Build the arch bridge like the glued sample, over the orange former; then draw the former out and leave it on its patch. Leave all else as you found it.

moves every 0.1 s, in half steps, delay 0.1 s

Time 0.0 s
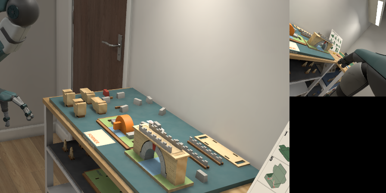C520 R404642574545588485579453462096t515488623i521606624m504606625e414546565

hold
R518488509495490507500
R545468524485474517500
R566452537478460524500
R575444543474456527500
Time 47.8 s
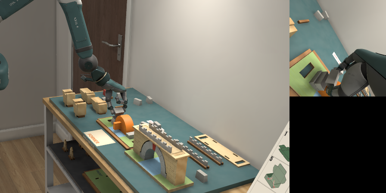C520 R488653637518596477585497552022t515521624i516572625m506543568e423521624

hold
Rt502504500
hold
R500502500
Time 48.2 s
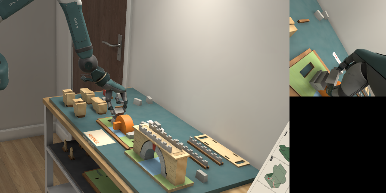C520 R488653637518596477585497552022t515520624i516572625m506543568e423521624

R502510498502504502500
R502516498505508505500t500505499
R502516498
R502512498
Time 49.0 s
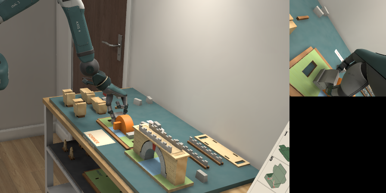C520 R489657636515597478588498548022t516521624i516572625m506543568e425524624

hold
Rt499503500i500497500
Rt500501500i500499500
Rt500499500i500501500
Rt500497500i500503500
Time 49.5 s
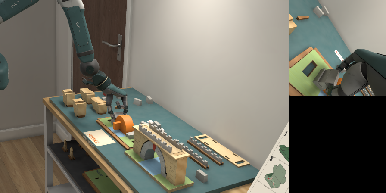C520 R488657636515597478588498548023t516520624i515573625m506543568e425524624

Rt500495500i500505500
Rt500492500i500508500m500500503
Rt500494500m500500504
Rm500500505
hold
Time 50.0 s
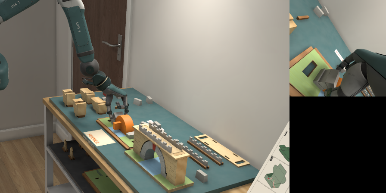C520 R488657636515597478588498548033t515513624i515580625m506543571e425524624

hold
R498496500500500500500t500498500i500502500
R496482503
R494470511500498500500
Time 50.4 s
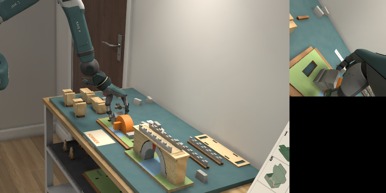C520 R488657636515597478588498548035t515512624i515582625m506543574e425524624

R489468539502494502500t500499500
R480476569507492503500
R475488588509492504500
R475498596509490506500
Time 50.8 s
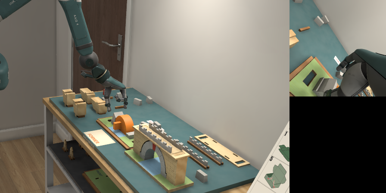C520 R486651644514597481586497551038t515511624i515583625m506543574e420519627

R475502600509490506500
R474504602509490506500
R472504605509490506500
R472504605507492507500
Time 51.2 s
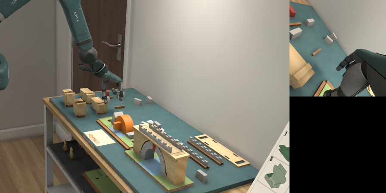C520 R480651665511599488582498557038t515510624i515583625m506543574e418520637

R474502602508492509500
R474502602508492509500
R472506603507492507500
R473508596507494507500
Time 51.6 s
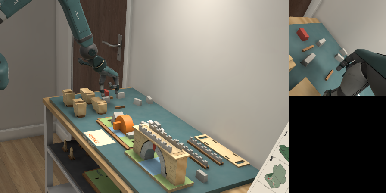C520 R476652684506600493579499562038t515510624i515583625m506543574e415522646

R479514577505496505500
R485520553505496503500
R491514530502498502500
R496504511
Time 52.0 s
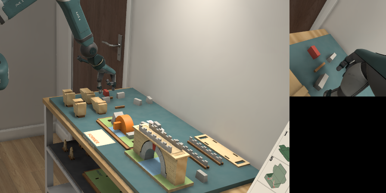C520 R470655704502600498576500565038t515510624i515583625m506543574e414527655

hold
hold
R500522500
R500544498
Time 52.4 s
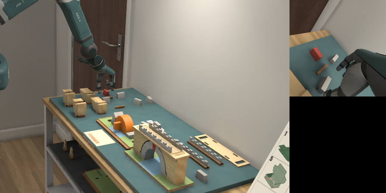C520 R470656705502600498576500565038t515510624i515583625m506543574e414528655

R500546498500502500500
R500536498
R500524500
R500518500t500505500i500495500
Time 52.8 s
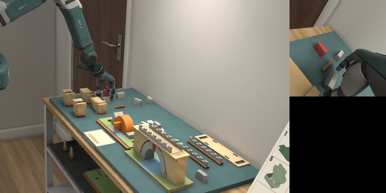C520 R470664705501600498576500565038t515510624i515583625m506543574e417534658

R500510500500500500500
Ri500495500
Rt500504500i500495500
Rt500503500i500495500
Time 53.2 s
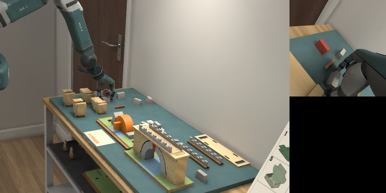C520 R470667705501600498576500565031t515515624i515579625m506543574e418536659

Rt500504500i500495500
Rt500504500i500495500
Rt500504500i500495500
Rt500504500i500495500
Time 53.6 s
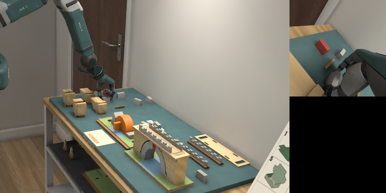C520 R470667705501600498576500565025t515518624i515573625m506543574e418536659

Rt500502500i500498500
Rt500504499i500497499m500500498
Rt500506499i500495499m500500497
R500498498m500500497
R502484498m500500497
R509468494500502500500
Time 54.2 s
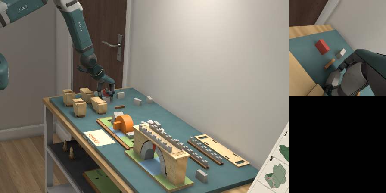C520 R470667705501600498576500565022t515520624i515571625m507543571e418536658

R523456482500506500500
R541450468500510500500
R561464455500514500500
R575482444500518500500
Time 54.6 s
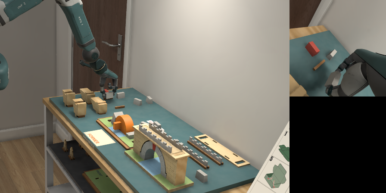C520 R475658701501600498579500562022t515520624i515571625m507543569e417530654

R580500439500518500500
R579510441500516500500
R562524450500512500500
R544536464500508498500
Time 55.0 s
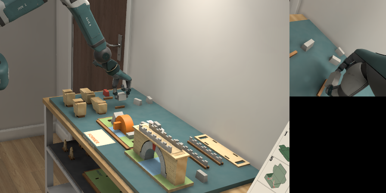C520 R491657689501600498586500551022t515520624i515571625m507543569e423532647

R528538477500506498500
R518532487
R507526493
R501520496502502500500
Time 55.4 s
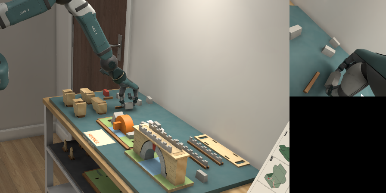C520 R498664684501600498588500547022t515520624i515571625m507543569e429539646

R501512496509514503500
R501504496516526507500
R501504496520532509500
R501504496524534508500
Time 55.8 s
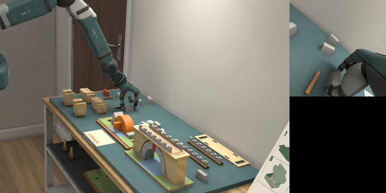C520 R498667683499600503592500540022t515520624i515571625m507543569e430541645

R501504494523534506500
R501504492525532504500
R499504492525532504500
R497504494527532503500
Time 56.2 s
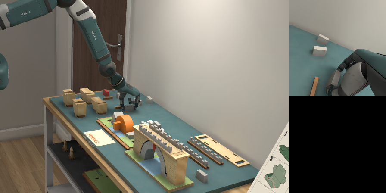C520 R499667683497597523599499513022t515520624i515571625m507543569e430542644

R497504494529532501500
R497504492530530497500
R497506492530528497500
R497506494531526494500
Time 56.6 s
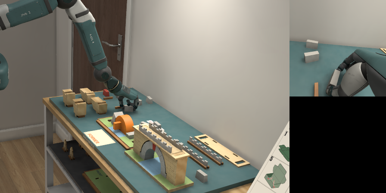C520 R498667682505590543599500490022t515520624i515571626m507543569e431543644

R497506494533526492500
R497506494535524492500
R495506495535522490500
R495504497530516488500
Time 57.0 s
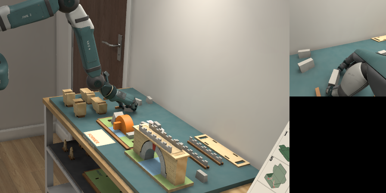C520 R498668682519577562596500471022t515520624i515571626m507543569e433547644

R498494498512506490500
R500484500494494491500
R503480504474482488500
R501486506458472483500
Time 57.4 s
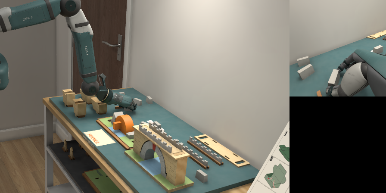C520 R498666682527568568594496466022t515520624i515571626m507543569e434549644

R501488506454468480500
R499490506452466480500
R499490508452464480500
R499490508452464480500
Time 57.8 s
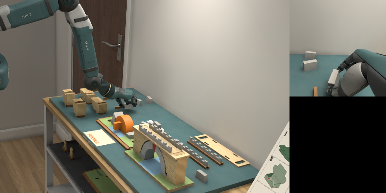C520 R498664682524584548597476494022t515520624i515571626m507543569e432545644

R497492509452464480500
R497492509453464478500
R497496509453464478500
R497504507453464478500
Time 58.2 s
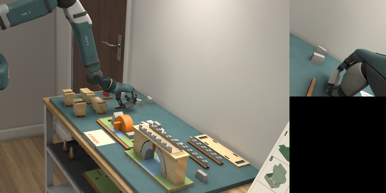C520 R498663683529593522589465530022t515520624i515571626m507543569e430542645

R495506507453462478500
R495508507453462478500
R495508507453462478500
R495508505455464478500
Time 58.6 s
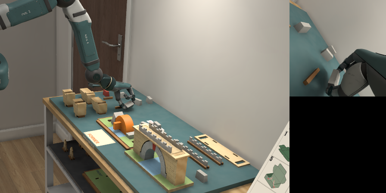C520 R498664683541591499569469565022t515520624i515571626m507543569e429542647

R495508505455464478500
R495510505455464478500
R494510503458466479500
R496510501464470480500
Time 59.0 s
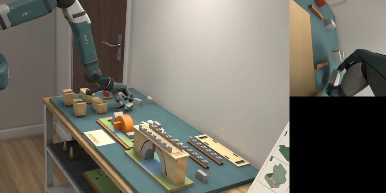C520 R497665684559579483544486589022t515520624i515571626m507543569e429543650

R496514501477480488500
R498516500492494499500
R502508500502508514500
R506498501509518527500
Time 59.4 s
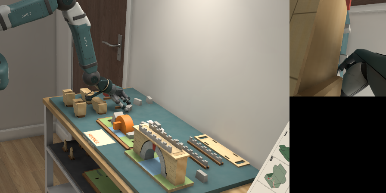C520 R497668684568570479529500596022t515520624i515571625m507543569e429546651

R508496501514524534500
R506498501514526534500
R506496499514526530500
R506496499514526524500t500503499i501496499m500500499
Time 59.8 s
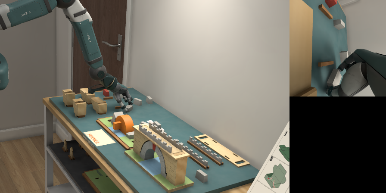C520 R497668684547585477544500590022t515520624i515571626m507543569e428543650

R504500499509516515500t500501500i500499500
R502500500t500499500i500501500m500500501
Rt500497500i500504500m500500501
Rt500495500i500505500
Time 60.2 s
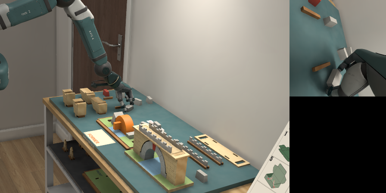C520 R498668684534591478555500584024t515519624i515572626m507543569e428542649

Rt500490500i500511500m500500502
Rt500494500i500508500m500500503
Rm500500504
hold
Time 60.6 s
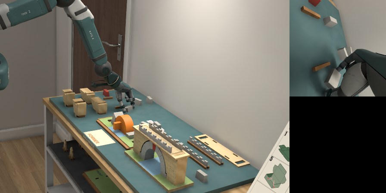C520 R498668684534591477555500584036t515511624i515581626m507543571e428542649

hold
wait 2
R494500503500496498500
R491500506497494494500t500506500i500495500
R495500505
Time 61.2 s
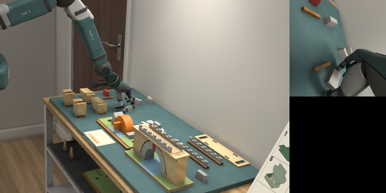C520 R497668684535591478554500584037t515511624i515582625m507543574e428542649

R498500502500498498500t500506500i500495500
R500500500500500500500t500504500i500495500
Rt500503500i500495500
Rt500503500i500495500
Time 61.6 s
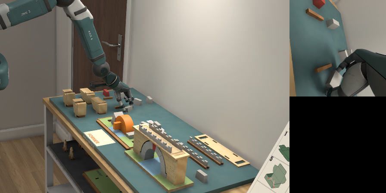C520 R497668685537590478552500585028t515517624i515577626m507543574e428542649

Rt500504500i500494500
Rt500504500i500494500
Rt500501500i500498500
Rt501503499i501496499m500500499
Rm500500497
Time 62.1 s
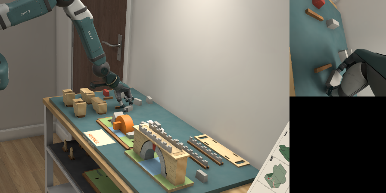C520 R497668685537590478552500585023t515519625i515572626m507543574e428542649

Rt501506499i501494499
R500496500i500495499m500500497
R500482500t500506500m500500497
R500464498
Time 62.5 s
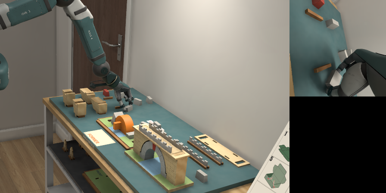C520 R497667685537590478552500585022t515520624i515571625m507543570e428542649

R501442492
R501424484500502500500
R503412473500504500500
R503412461500508500500
